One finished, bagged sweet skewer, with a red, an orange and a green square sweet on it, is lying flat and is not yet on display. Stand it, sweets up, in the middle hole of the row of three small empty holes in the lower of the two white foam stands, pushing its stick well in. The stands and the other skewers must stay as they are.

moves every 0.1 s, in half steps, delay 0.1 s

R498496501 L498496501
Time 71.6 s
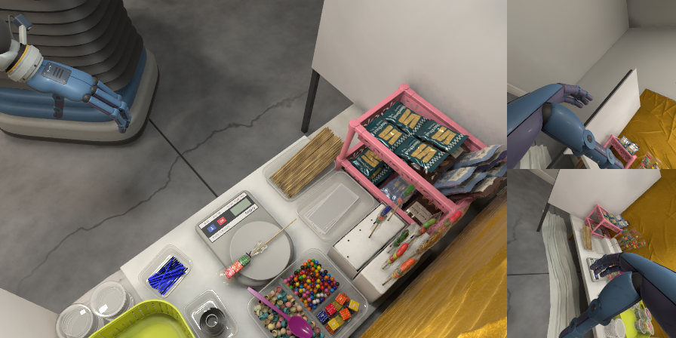C559 R421657376500600500600500491116t515473639i523611642m506611642r489611637e281597341 L478655503549483415420529448116t515527639i523389642m506389642r489389637e343683615

Ri499500500m500498500
Ri497500500m499475498r500488501
Ri495500500m499442479r499450491
Ri494500500m500432453r500428464
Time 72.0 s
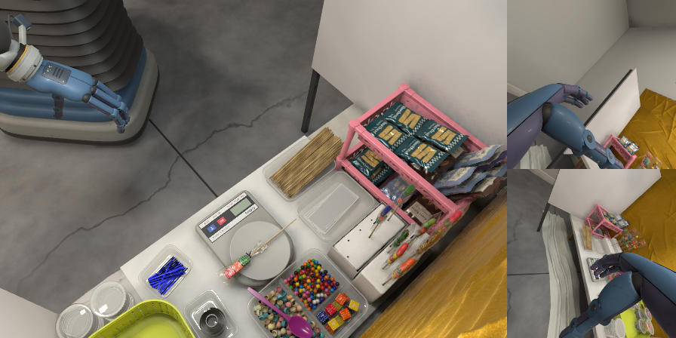C559 R421657376500600500600500491108t515473639i520611642m505581638r489592638e281597341 L478655503549483415420529448116t515527639i523389642m506389642r489389637e343683615

Ri495500500m501453449r502439437
Rm502482462r502471445
hold
Rm500499492
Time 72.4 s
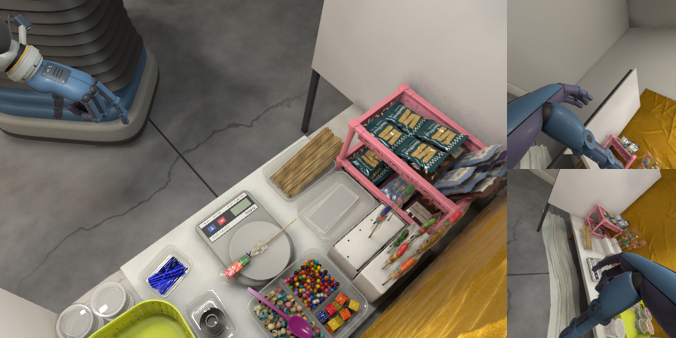C559 R421657376500600500600500491085t515473639i515611642m506535585r491531575e281597341 L478655503549483415420529448116t515527639i523389642m506389642r489389637e343683615

Rt500501500r500500498
R511504491500502500500t500504502i500496500
R528514473502504499500t500507503i500493500
R545522454505508497500t500510502i500490500
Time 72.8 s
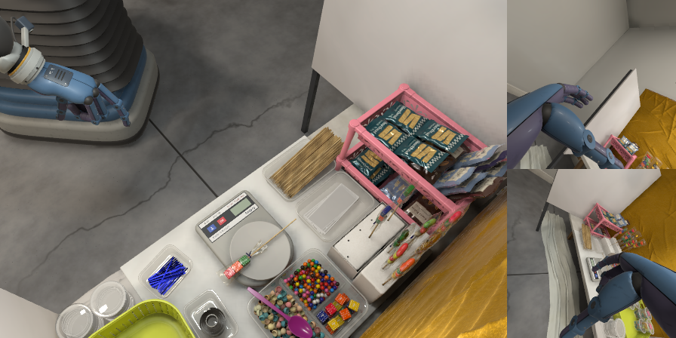C559 R423658374500600500600500490081t515475640i515608642m506534580r491531571e282597340 L478655503550483415420529448116t515527639i523389642m506389642r489389637e343683615

R557526443507512496500t500510501i500490500
R566526433508518493500t500508502i500489500e549510477
R570524429510522492500t500510500i500489500e552510478
R570522429512524493500t500511500i500489500e551516481 L499498503
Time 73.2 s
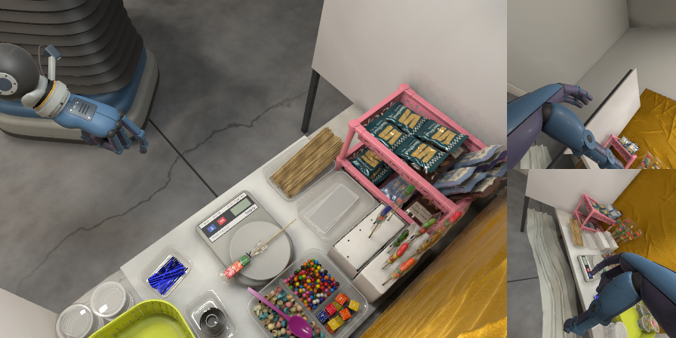C559 R438665359504600507597498478059t515489643i515593642m506534580r491531571e294599334 L478655503550483415420529448116t515527639i523389642m506389642r489389637e343683615

R572520428514526492500t500511500i500490500e552518482
R571524426513528490500i500490500e553518484
R571520426513528490500i500489500e553514484
R569522427513528490500t500506499i500489500e554516486
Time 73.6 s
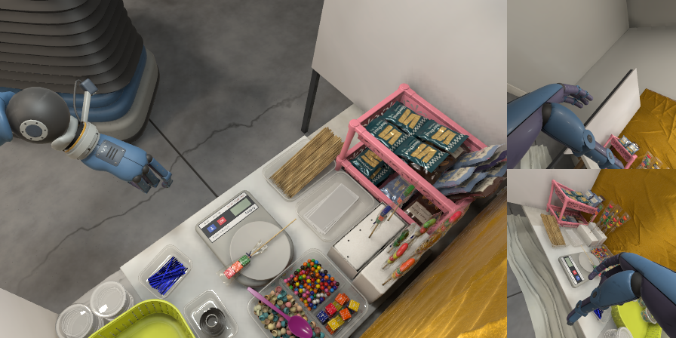C559 R452670346510598515592496461045t515497643i515581642m506534580r491531571e302602331 L478655503550483415420529448116t515527639i523389642m506389642r489389637e343683615

R569522427513530490500t500505500i500495500e558518488
R569524427513530490500t500507501i500495500
R568524430513528490500t500509501
R564526434514526492500t500501500r500500499
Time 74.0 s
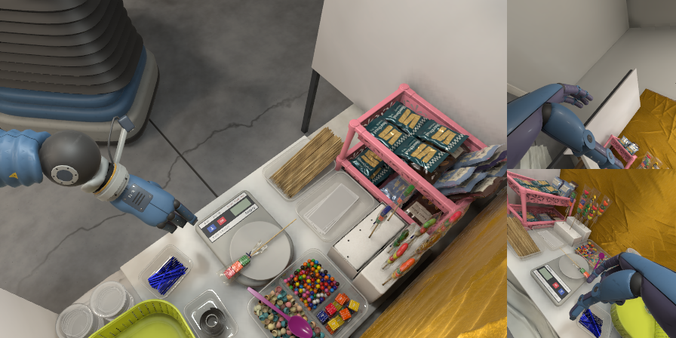C559 R468675330520595523581496442034t516504643i515572642m506534580r491531571e315605328 L478655503550483415420529448116t515527639i523389642m506389642r489389637e343682615

R560526439512524493500t499503501i500495499m500500498r500501497
R554526445510522492500t499502500i500499500m500500501r501500500
R548526450508518493500t499504500i500501500
R543526458506514494500t500503500
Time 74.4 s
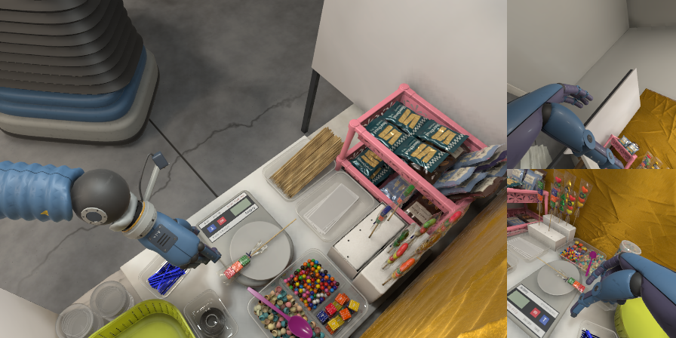C559 R483683316530591528569499428030t515508644i515569642m506535580r492531570e329614329 L478655503550483415420529448116t515527639i523389642m506389642r489389637e343682615

R539526462504512495500t499500500i500501500
R531526469503510496500t499503500i500496499m501499498r499500498
R525524475501506497500t499502500i499500500m501499500r499500500
R519524480t500502500i500499500
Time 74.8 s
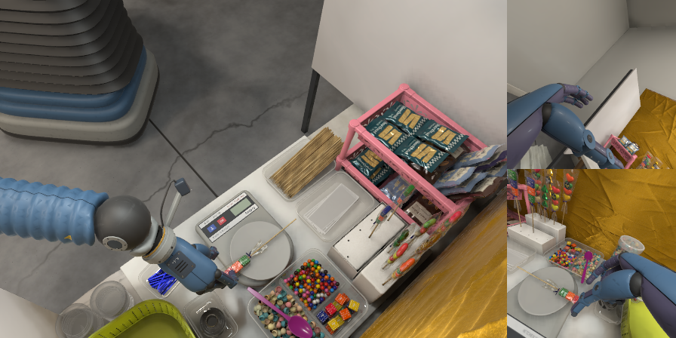C559 R490689309534590528564500423027t516509644i515568642m507535580r491531570e337621332 L478655503550483415420529448116t515527639i523389642m506389642r489389637e343682615

R513522486t499504501i500498500m500499498r500501499
R507514492t499503500i500501500m500499501r501500500
R501502497500502500500
hold
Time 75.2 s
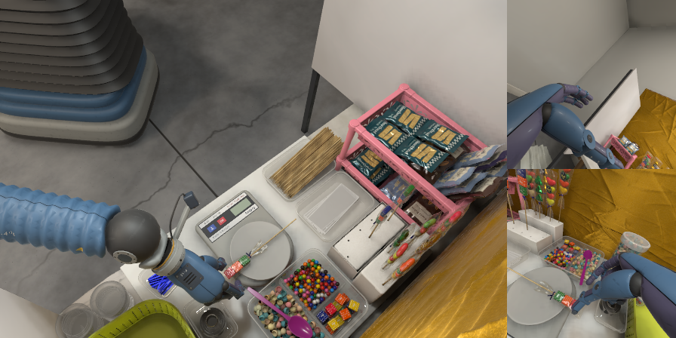C559 R492693306534590528564500423026t516511644i515569642m506536580r492532570e340624333 L478655503550483415420529448116t515527639i523389642m506389642r489389637e343682615

R499494503t499501500r500500501
hold
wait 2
R498492501e502494495
R497490502e502494495
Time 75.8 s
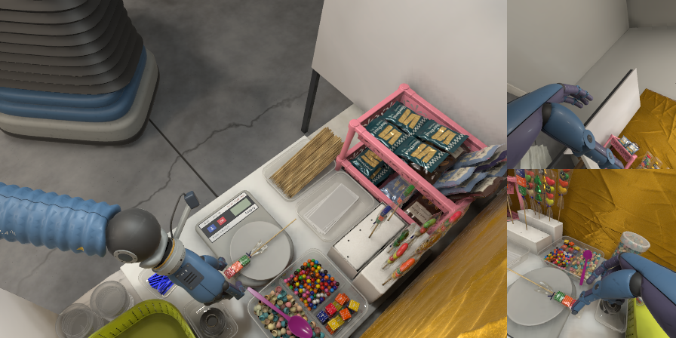C559 R492693307534590528564500423027t516511644i515570642m506536580r492531571e340623332 L478655503550483415420529448116t515527639i523389642m506389642r489389637e343682615

hold
hold
hold
R498508508
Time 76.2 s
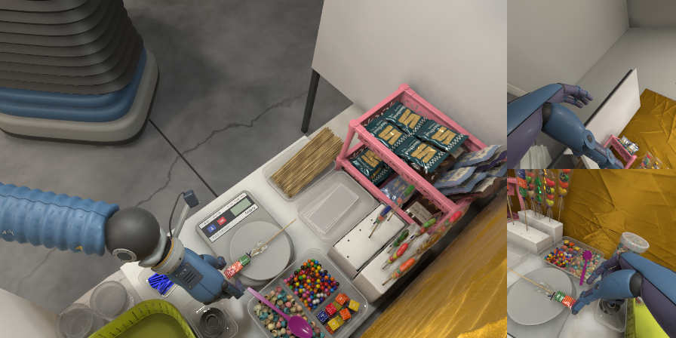C559 R492692307534590528564500423027t516511644i515570642m506536580r492531571e339623332 L478655503549483415420529448116t515527639i523389642m506389642r489389637e343683615

R495520516500498500500
R496530518
R501532513
R504530511
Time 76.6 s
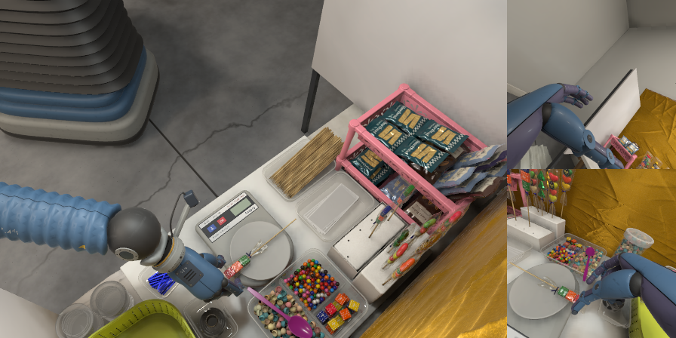C559 R492697309534590528564500423027t516511644i515570642m506536580r492531571e339626334 L478655503549483415420529448116t515527639i523389642m506389642r489389637e343683615

R505526509
R501522506
R500518504
hold
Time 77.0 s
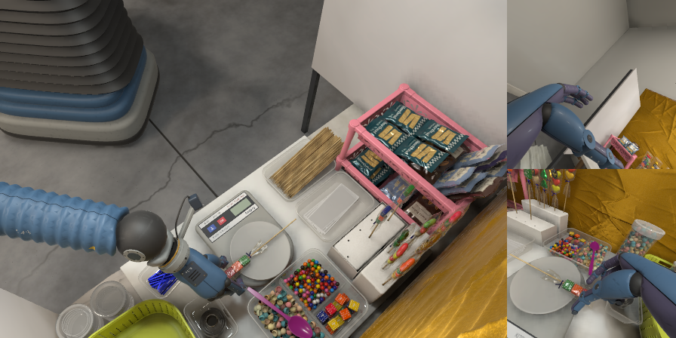C559 R492704311533590529564500423027t516511644i515570642m506536580r492531571e341630336 L478655503550483415420529448116t515527639i523389642m506389642r489389637e343683615

R501498502
hold
hold
R499492503t499502500i500499500
Rt499505500i500496500
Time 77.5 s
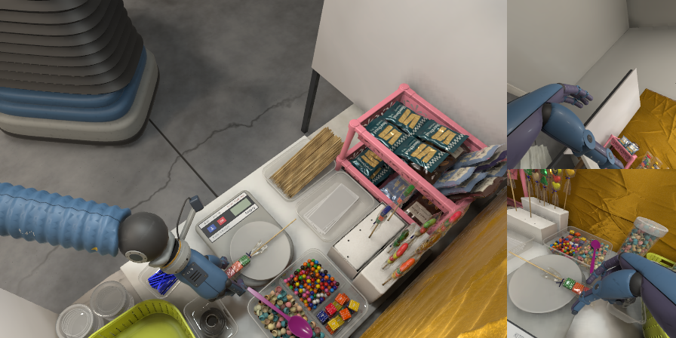C559 R493705311534590528564500423027t516511644i515570642m506536580r492531571e341631337 L478655503550483415420529448116t515527639i523389642m506389642r489389637e343683615

hold
Rt499505500i500496500
Rt498505500i500496500
Rt498505500i500496500
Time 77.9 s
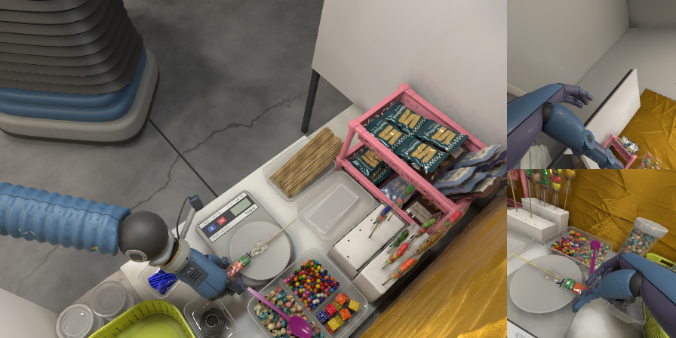C559 R493705311534590528564500423022t516514644i515566642m506536580r492531571e341631337 L478655503550483415420529448116t515527639i523389642m506389642r489389637e343683615

Rt498500500i501500500
Rt499510501i501491497m500498499r500500498
Rt500521501i502482494m500499496r500500496
Rt500529500i502476491m500500496
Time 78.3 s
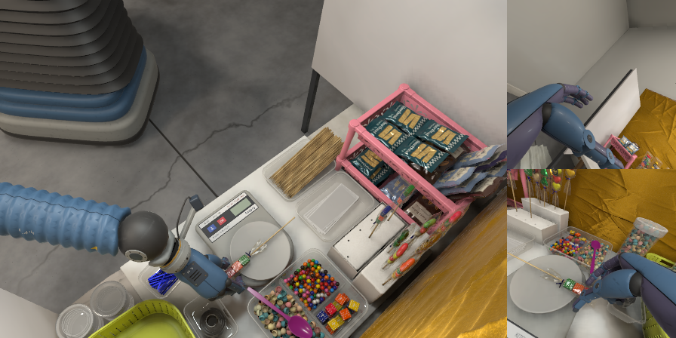C559 R493705311534590528564500423020t516515645i515564642m506536580r492531571e341631337 L478655503550483415420529448116t515527639i523389642m506389642r489389637e343683615

Rt500528499m500500496r500500496
Rt501528499i503476491m500500496r500501496
Rt501528499i503475490
Ri503474489m501500496r499501497
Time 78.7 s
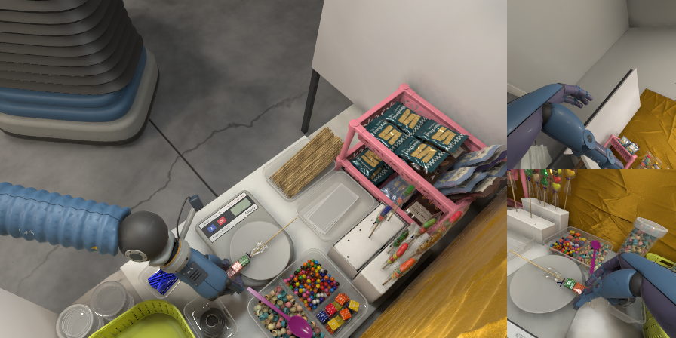C559 R493705311534590529564500423016t516519645i515564642m506537577r492532565e341631337 L478655503550483415420529448116t515527639i523389642m506389642r489389637e343683615

Rt502528499i502473489r500496497
Rr500496498
hold
hold
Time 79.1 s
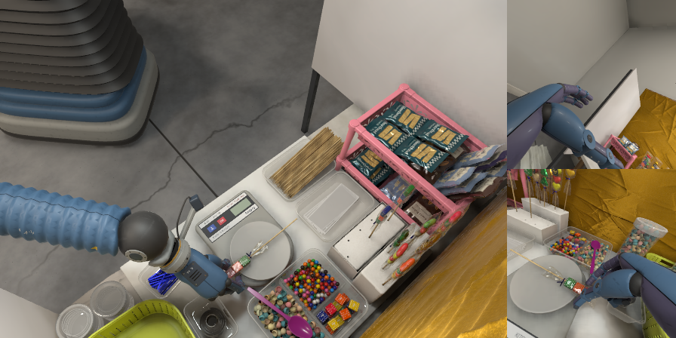C559 R493705311534590529564500423016t517519646i515564642m507537575r492529561e341631337 L478655503550483415420529448116t515527639i523389642m506389642r489389637e343683615

Rt500527498
hold
hold
hold
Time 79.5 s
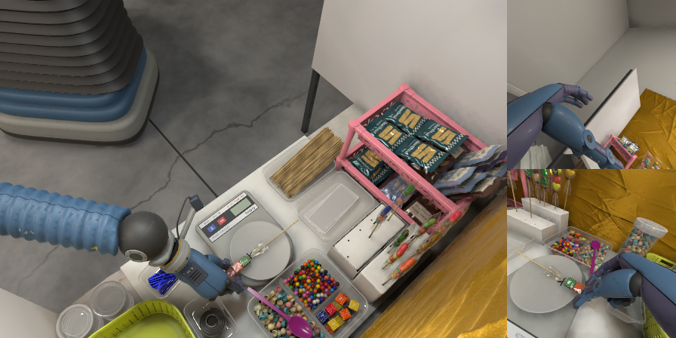C559 R493705311534590529564500423016t517519645i514563642m507537574r492529561e341631337 L478655503550483415420529448116t515527639i523389642m506389642r489389637e343683615

hold
hold
R498486501
R498478501
R501466502
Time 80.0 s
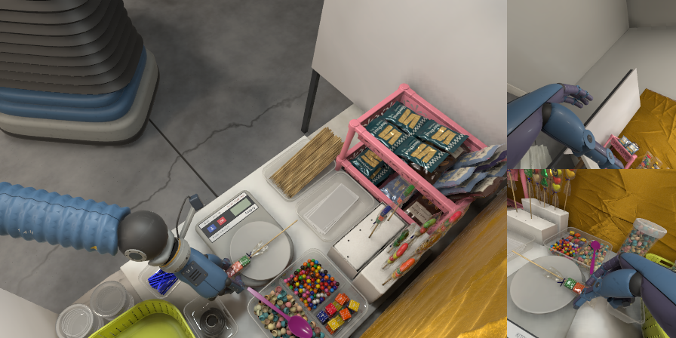C559 R493704311534590528564500423016t517519645i514563642m507537574r492529561e341631337 L478655503550483415420529448116t515527639i523389642m506389642r489389637e343683615

R498462501
R498472501
hold
hold
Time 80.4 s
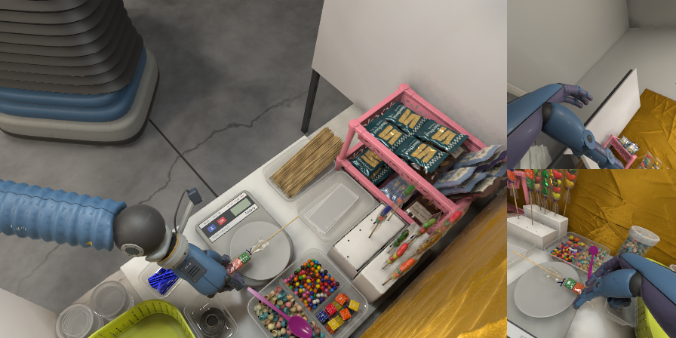C559 R493699311534590528564500423016t517519645i514563642m507537574r492529561e340628335 L478655503550483415420529448116t515527639i523389642m506389642r489389637e343683615

hold
R510472497493494499500
R521450493485490502500
R531438490478486501500
R538442490474482503500
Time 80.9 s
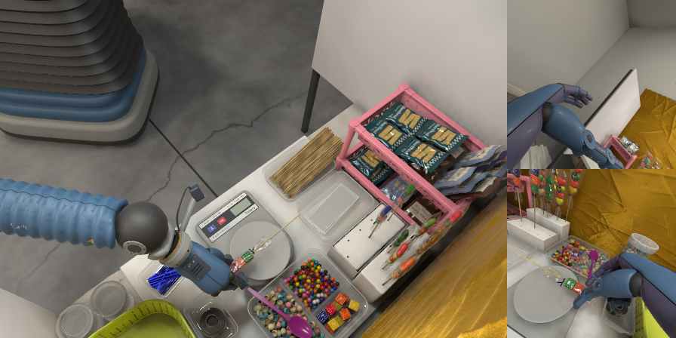C559 R495694310532591525567496426016t517519645i514563642m507537574r492529561e342626334 L478655503550483415420529448116t515527639i523389642m506389642r489389637e343683615

R544442492471480502500
R546442493470478503500
R547444494470478503500
R547444499469480501500
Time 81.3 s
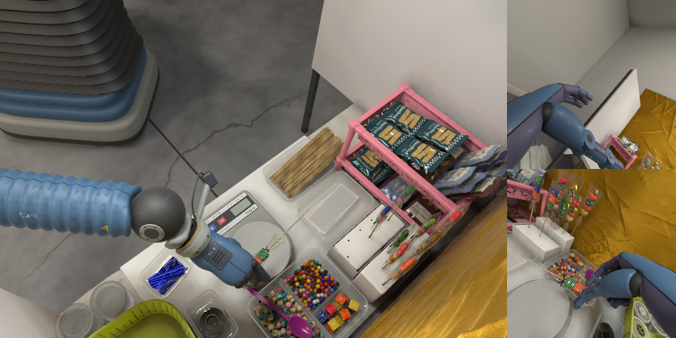C559 R504683307528596510577484439016t517519645i514563642m507537574r492529561e349620331 L478655503550483415420529448116t515527639i523389642m506389642r489389637e343683615

R547448501469480501500
R548448503469478501500
R547450506470478503500
R545452511470480503500
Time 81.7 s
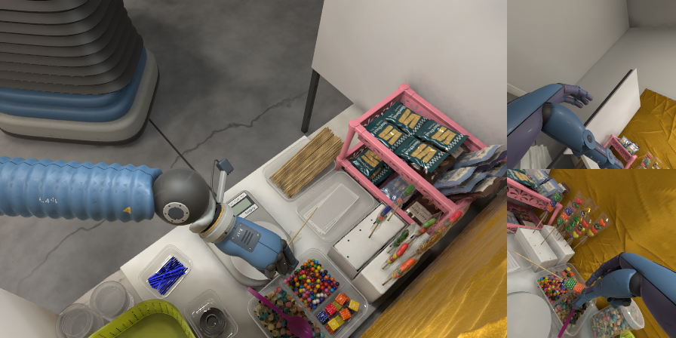C559 R514673306526596492586473457016t517519645i514563642m507537574r492529561e358618330 L478655503550483415420529448116t515527639i523389642m506389642r489389637e343683615

R547452515469480501500
R546454518469478501500
R546456520471478502500
R544458521471478502500
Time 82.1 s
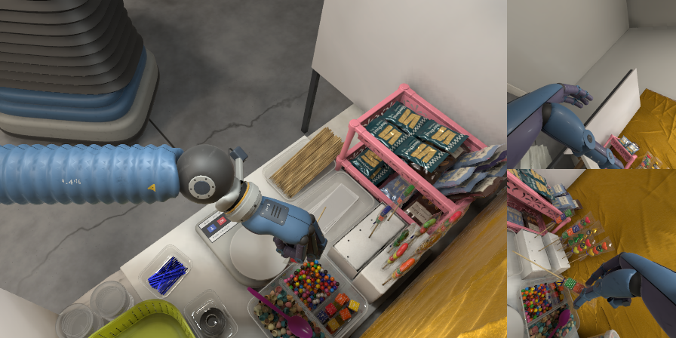C559 R525663307526593474592468477016t517519645i514563642m507537574r492529561e366616330 L478655503550483415420529448116t515527639i523389642m506389642r489389637e343683615

R543462524469478501500
R542464527469480501500
R542466529470480503500
R540466530470478503500
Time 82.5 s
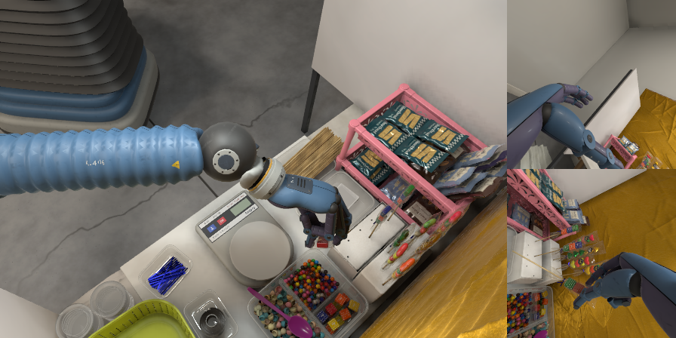C559 R536655312530585456595467502016t517519645i514563642m507537574r492529561e376615331 L478655503550483415420529448116t515527639i523389642m506389642r489389637e343683615

R539468533470478503500e535492506
R538472536470478500500e533494507
R537476537470478500500
R535480538470480503500
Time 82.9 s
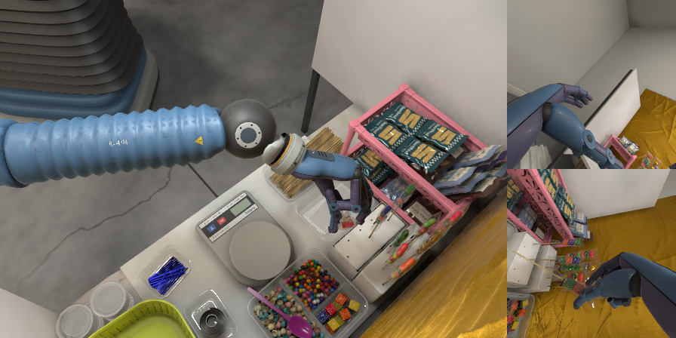C559 R544649317536575445593472522016t517519645i514563642m507537574r492529561e381614332 L478655503550483415420529448116t515527639i523389642m506389642r489389637e343683615

R533484539470480503500
R531486540470478503500
R529490539470478503500
R529492539470478503500
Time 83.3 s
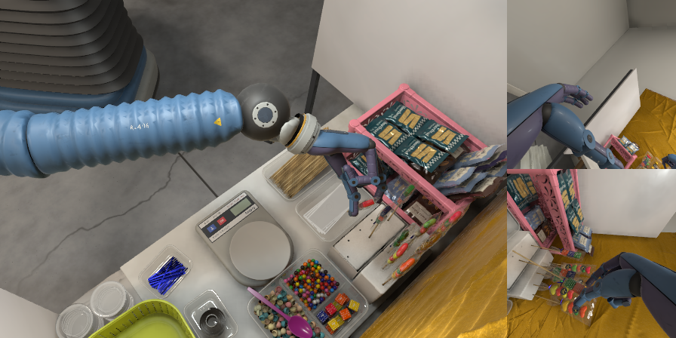C559 R553646326545561434588483544016t517519645i514563642m507537574r492529561e388613334 L478655503550483415420529448116t515527639i523389642m506389642r489389637e343682615

R527498540471478502500
R525502536471480502500
R521508529473482501500
R522512522478484501500
